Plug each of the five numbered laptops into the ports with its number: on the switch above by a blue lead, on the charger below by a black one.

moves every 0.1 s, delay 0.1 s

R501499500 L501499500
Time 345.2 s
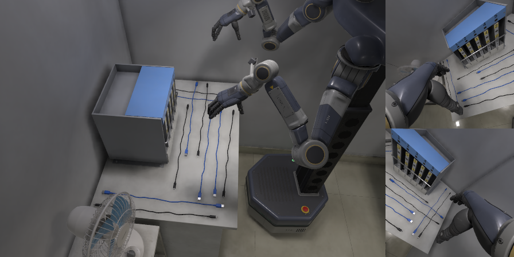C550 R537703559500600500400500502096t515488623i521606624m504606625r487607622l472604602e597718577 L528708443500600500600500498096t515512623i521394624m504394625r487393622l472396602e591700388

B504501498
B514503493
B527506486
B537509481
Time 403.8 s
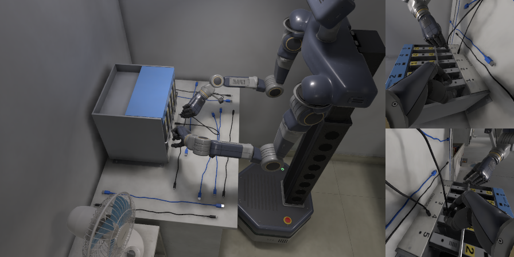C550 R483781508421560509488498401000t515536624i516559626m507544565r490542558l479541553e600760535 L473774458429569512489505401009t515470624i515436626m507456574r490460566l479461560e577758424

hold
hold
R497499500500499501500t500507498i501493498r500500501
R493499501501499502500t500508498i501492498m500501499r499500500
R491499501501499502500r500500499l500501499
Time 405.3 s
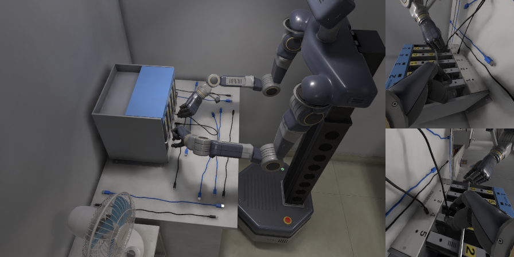C550 R478780508419558506491498400000t515536624i516559626m506545564r490542558l478541552e596759536 L473774458429569511489505401009t515470624i515436626m507456574r490460566l479461560e577758424

R498499500r499501499l500500499
R498499500
R498499500500499500500
R498499501500498500500
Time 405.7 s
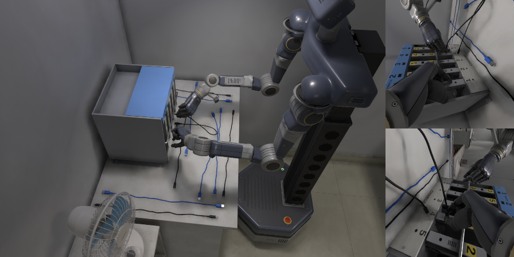C550 R477780508419559506492498400000t515536624i516559626m506545564r490543557l478541552e594759537 L473774458429569511489505401009t515470624i515436626m507456574r490460566l479461560e577758424

R498499502500497501500
R497499502500496501500t500510497i501490496m500500499
R497499503500496500500t501511497i502488496r500500499
R497499503500496500500t500513496i502487495
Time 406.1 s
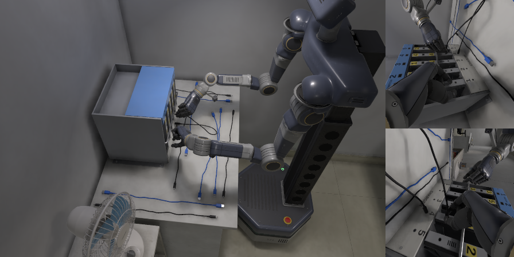C550 R476780508419558501498498400000t515537624i516558626m506545564r490543557l478541552e592758538 L473774458429569511489505401009t515470624i515436626m507456574r490460566l479461560e577758424

Rt500514495i502485495m500500499
R497499502t500515495i503483494
Rt500516494i503483493
Ri503482493
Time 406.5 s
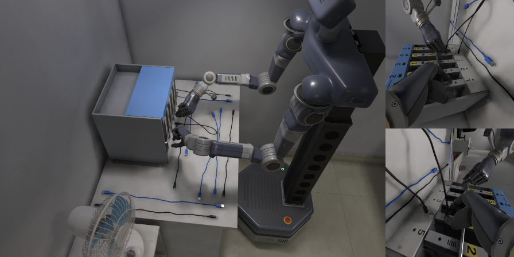C550 R476780508419559499500498400000t516537624i516558626m506545563r490543556l478541551e591758538 L473774458429569511489505401009t515470624i515436626m507456574r490460566l479461560e577758424

Rl500501499
hold
hold
R502500500500505500500
